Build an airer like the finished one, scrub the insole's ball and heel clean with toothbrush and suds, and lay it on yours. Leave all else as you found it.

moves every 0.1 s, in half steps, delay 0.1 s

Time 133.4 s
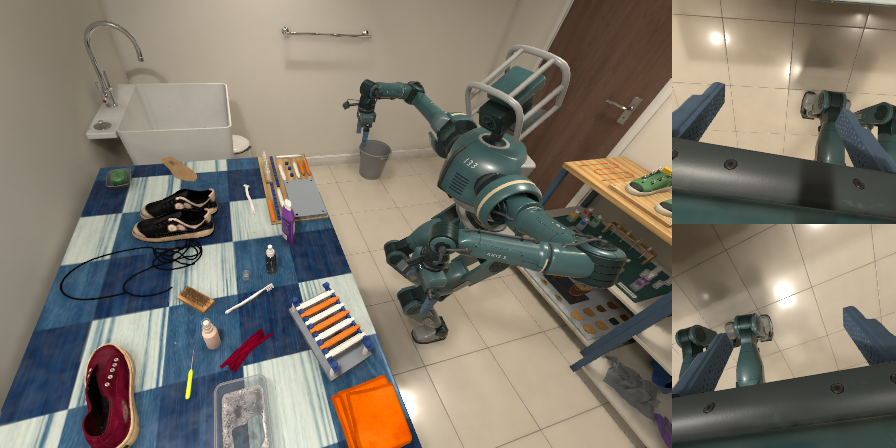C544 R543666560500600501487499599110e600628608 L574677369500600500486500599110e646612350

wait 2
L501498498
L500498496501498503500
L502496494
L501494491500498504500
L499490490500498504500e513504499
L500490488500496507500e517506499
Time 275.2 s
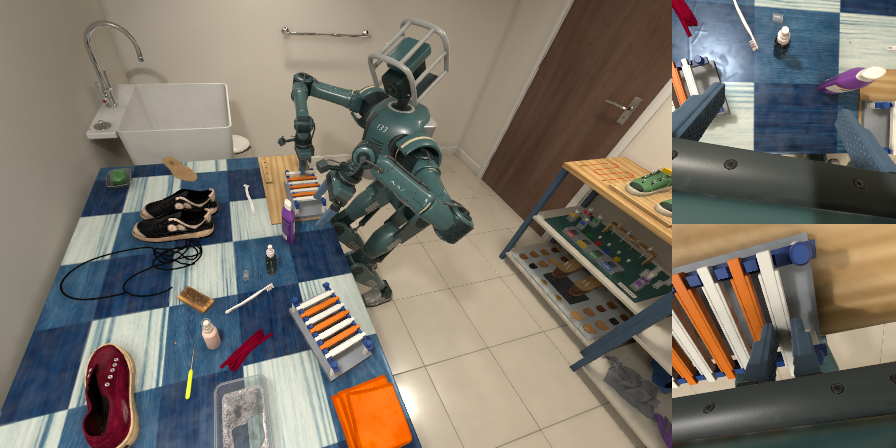C544 R483692522499600500470500595015e475628597 L501648414450587494489500599110e592635397

R499514497
hold
hold
hold
R500502500500500500510
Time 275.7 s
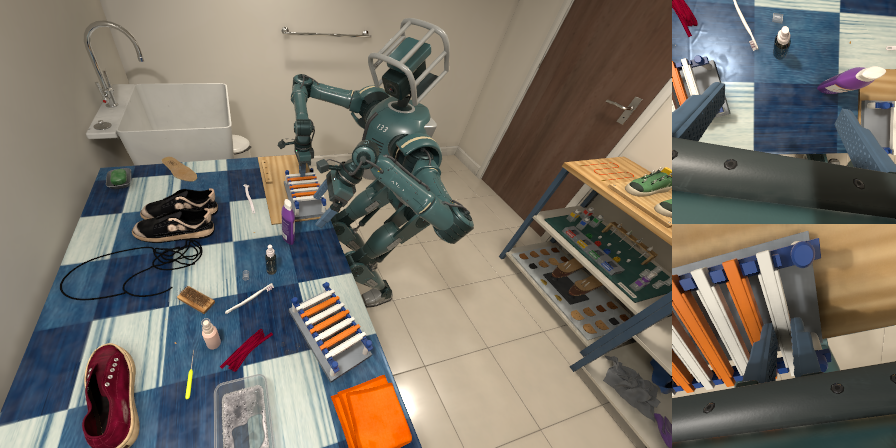C544 R483695522500600501471499596015e475629597 L501648414450587494489500599110e592635397

R500502500500500500503
hold
R500498500
R500488500
R498476503500502500540
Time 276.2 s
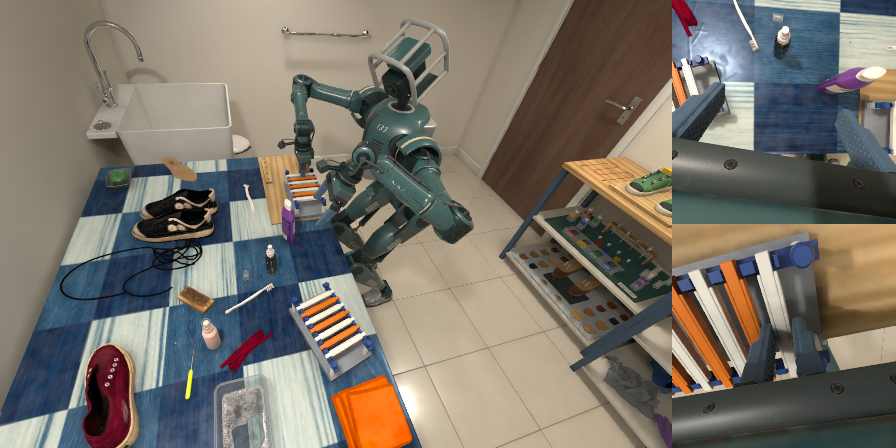C544 R483695522500600501471499596018e475629597 L501649414450587494489500599110e592635397

R490472515498518499540
R480476530498536499540
R474486540498554496540
R471492541498566496540e514494549
R469496544498572496500e516498553
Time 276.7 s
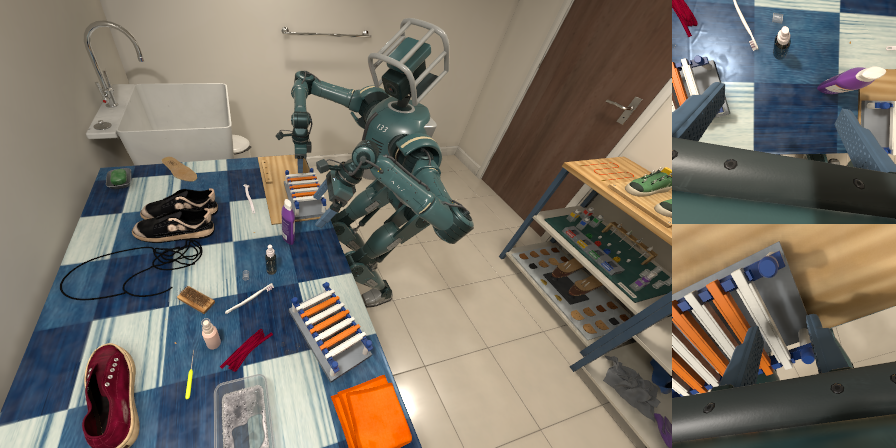C544 R479689528501600499493501600049e476627604 L501648414450587494489500599110e592635397

R467496550498572496500e519500555
R467498555499570494500e523500557
R467496555499572494500
R469494556500572493500
R469494559502572494500
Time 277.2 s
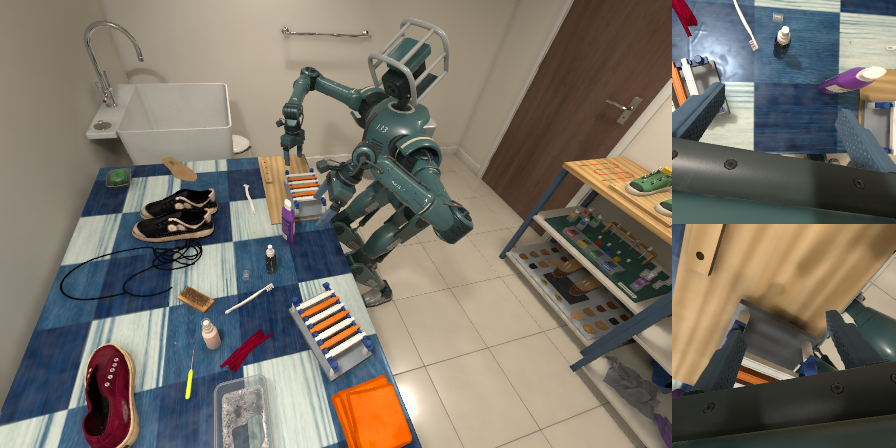C544 R471688540504600495555502584080e482627618 L501649414450587494489500599110e592635397

R470494561502570494500
R472494563502570494500
R473494564503570492500
R473494564503572492500e528498537
R474494566505572492500e529494536
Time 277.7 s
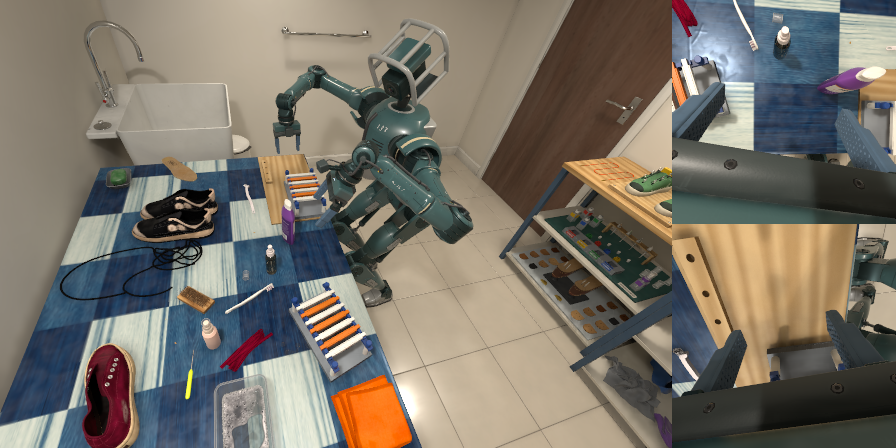C544 R463687556506600493594497534080e489629630 L501648414450587494489500599110e592635397

R476492568505570492500
R479494570505570492500
R479494570504570493500
R481494571505570492500
R481494571507570493500
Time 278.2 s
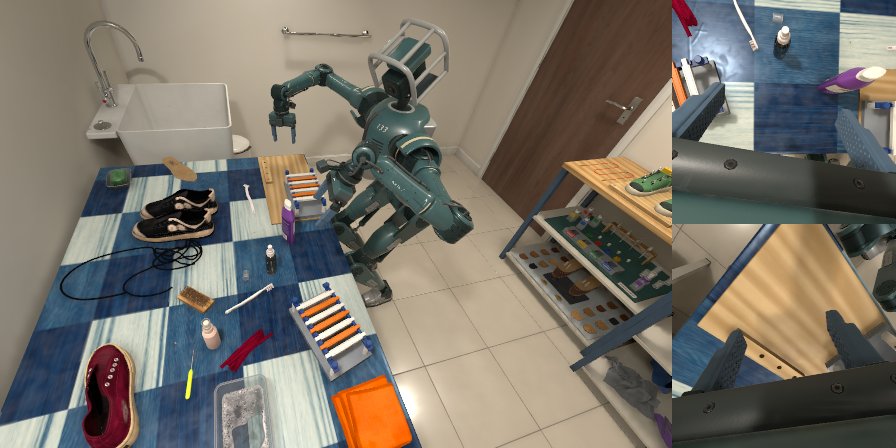C544 R457685574508599492595490470080e497629640 L501648414450587494489500599110e592635397

R482492572508572491500
R486492574508572491500
R487492575508570491500
R489492576508570491500
R490492574508570491500
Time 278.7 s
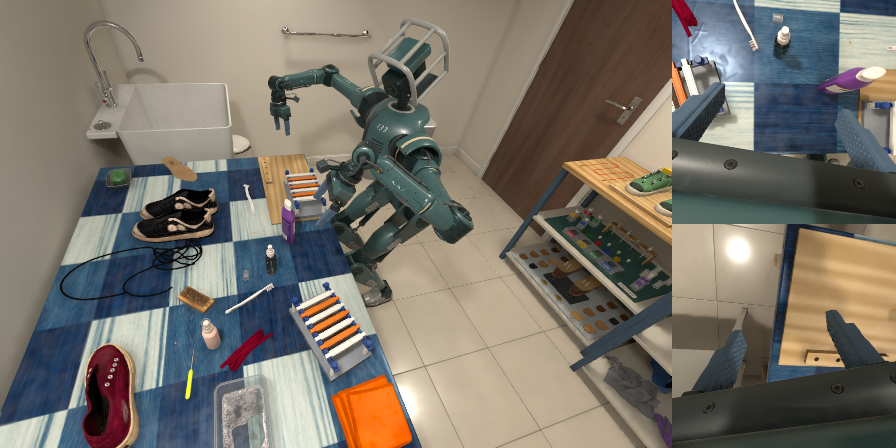C544 R453683593511599492557487419080e505631646 L501648414450587494489500599110e592635397

R493492574510570492500e524498515
R493490574511570490500
R496488573511570490500
R498490570511570490500
R498492563510568492500
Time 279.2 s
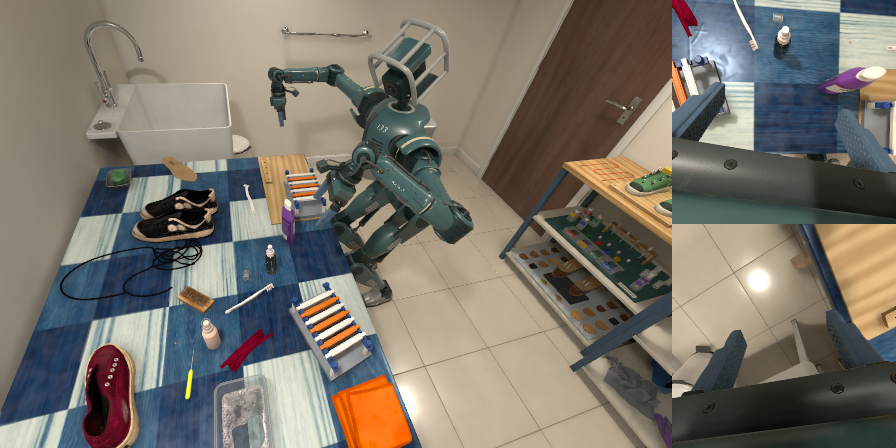C544 R450680612514599492496492400080e511632651 L501648414450587494489500599110e592635397

R498492558509558494500
R499492557508544495500
R499494538505524496500
R499498513501508498500
hold
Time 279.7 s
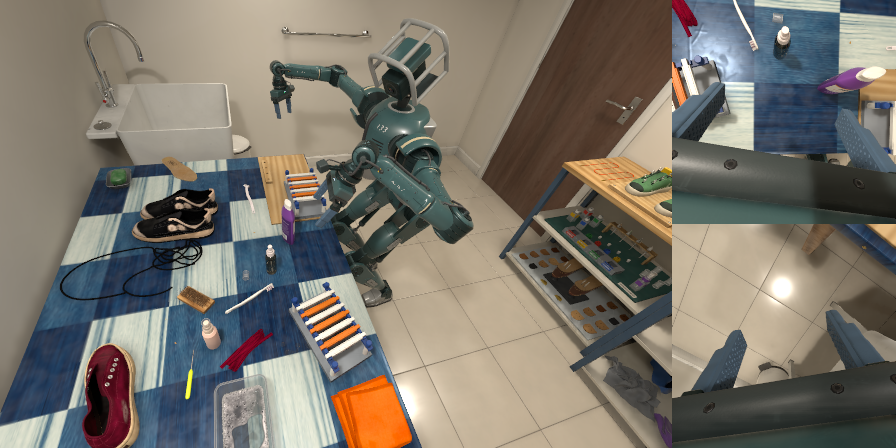C544 R450678627515598492452500412080e514633653 L501648414450587494489500599110e592635397

hold
hold
B501503504
B503508510
B505513518
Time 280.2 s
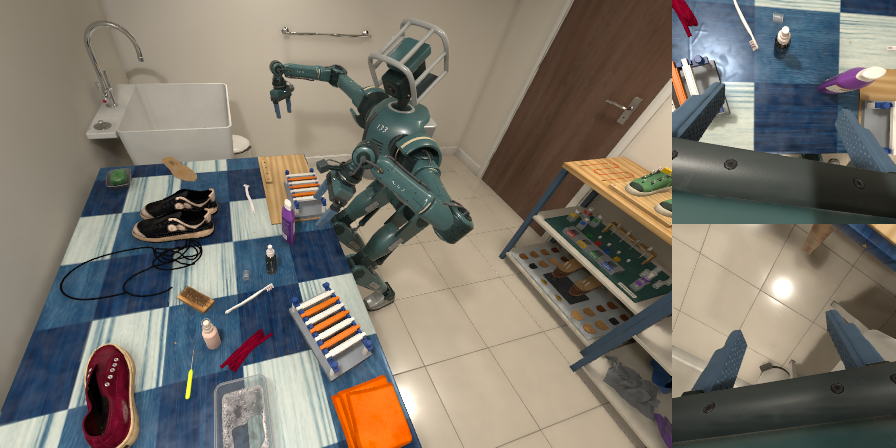C544 R450678626515598491452500412080e514633652 L501648414450587494488500599110e592635397

B506519524
B508524531
B509528537
B511532542
B511535546
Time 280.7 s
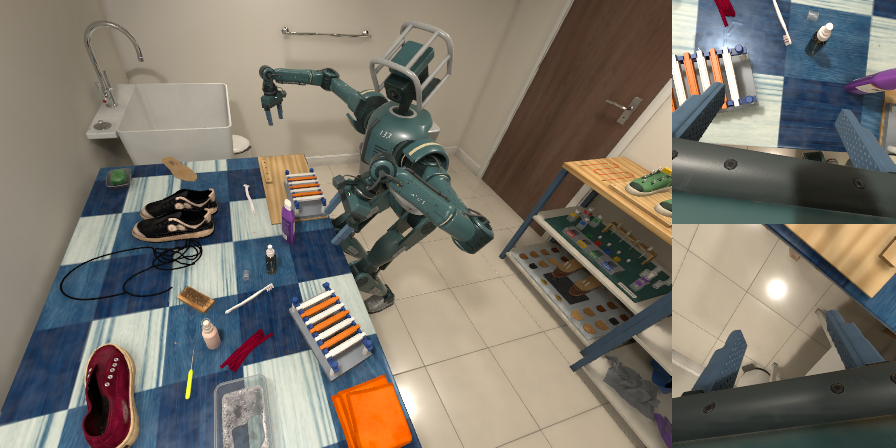C544 R441678603516598493461500408080e502633634 L512648396451587489479500598110e605635388

B512537548
B512538550
B512539551
B512538551
B512537549
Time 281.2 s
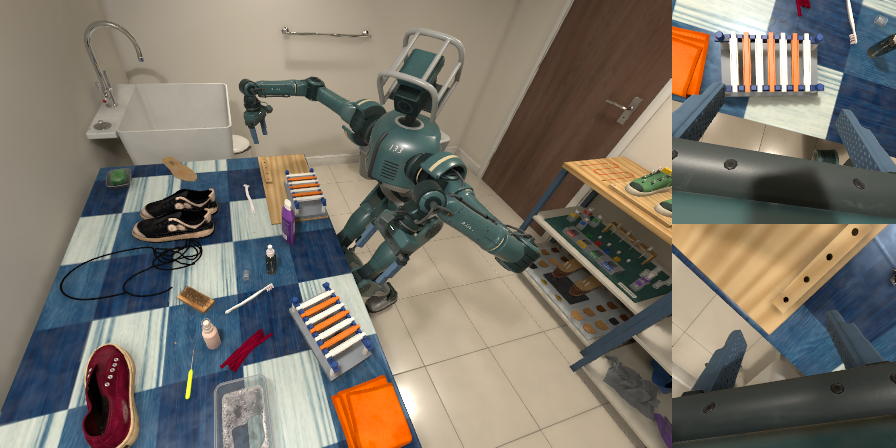C544 R431678557517598496477500403080e486633599 L538648366454587481462500593110e630635375

B511535545
B510532541
B509528537
B508524532
B507519526
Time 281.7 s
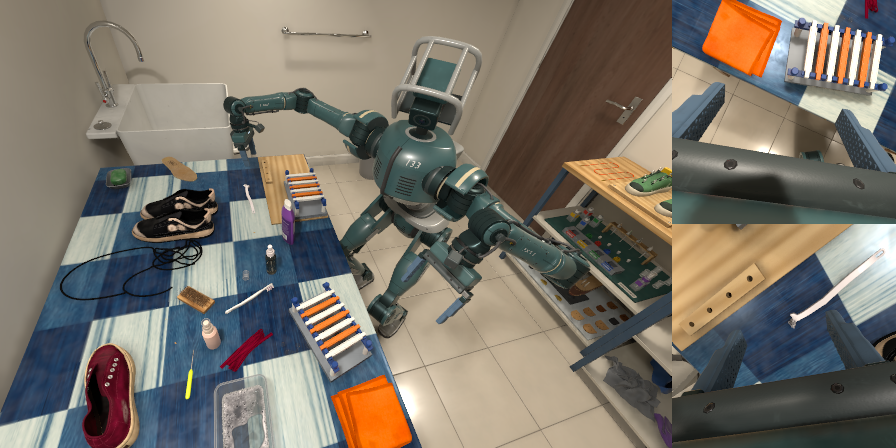C544 R430678515517598499493500400080e477633565 L565649343457587474448500585110e655635366

B505514519
B503508511
B502504505
B506505509
R500500500 B514511522
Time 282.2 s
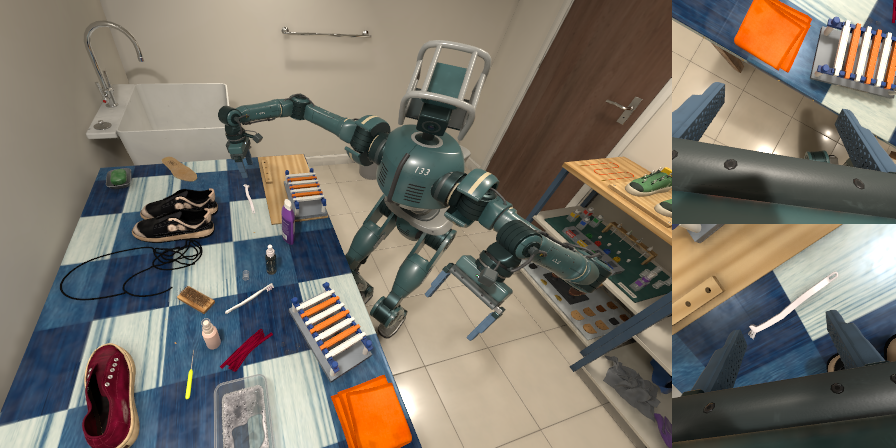C544 R431678499517598500499500400080e475633552 L577648336459587471443500582110e665635364

B523519537
B530526550
B536532560
B540536567
B542538571
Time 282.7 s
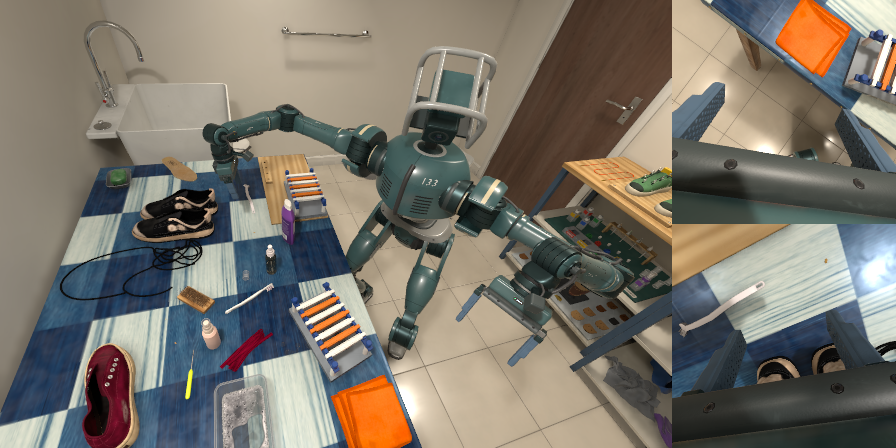C544 R428678461517598502513500401080e465633520 L595648320464587466432500573110e679635360

B542538571
B540536569
B536533563
B531529554
B525522542
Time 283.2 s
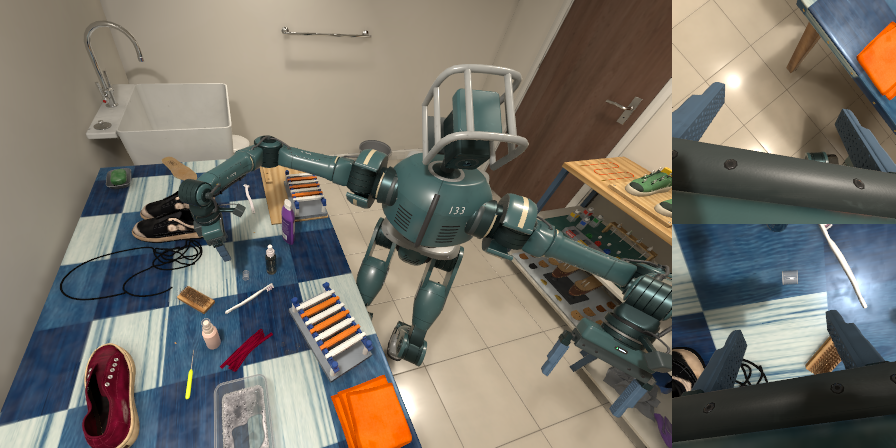C544 R438678393516598507538500407080e458633459 L635649297473587458416500554110e705635358

B518515529
B509507515
hold
hold
hold
